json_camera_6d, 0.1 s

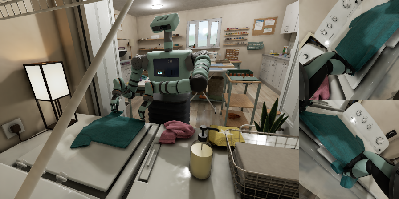R -233 84 1013, 6 93 37, -38 36 -85, 0, tips 12 32 105, 18 41 105, 3 41 106. L -39 122 898, 7 93 37, 51 -35 79, 0, tips 11 -43 104, 18 -38 104, 3 -42 105. Base. Camera 470, -6 -93 -35
{"right": {"position": [-0.233, 0.084, 1.013], "rotation": [0.924, 0.088, -0.373, -0.379, 0.362, -0.852], "gripper": 0.000, "thumb": [0.012, 0.032, 0.105], "index": [0.018, 0.041, 0.105], "middle": [0.003, 0.041, 0.106]}, "left": {"position": [-0.039, 0.122, 0.898], "rotation": [-0.860, -0.132, 0.493, 0.505, -0.350, 0.789], "gripper": 0.000, "thumb": [0.011, -0.043, 0.104], "index": [0.018, -0.038, 0.104], "middle": [0.003, -0.042, 0.105]}, "base": [0.000, 0.000, 0.000]}

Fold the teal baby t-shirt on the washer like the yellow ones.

{"right": {"position": [-0.235, 0.079, 1.004], "rotation": [0.924, 0.088, -0.373, -0.377, 0.389, -0.841], "gripper": 0.000, "thumb": [0.018, 0.073, 0.080], "index": [0.015, 0.017, 0.090], "middle": [0.005, 0.025, 0.096]}, "left": {"position": [-0.041, 0.120, 0.893], "rotation": [-0.860, -0.137, 0.491, 0.504, -0.372, 0.780], "gripper": 0.000, "thumb": [0.019, -0.078, 0.081], "index": [0.015, -0.016, 0.090], "middle": [0.004, -0.030, 0.098]}, "base": [0.000, 0.000, 0.000]}
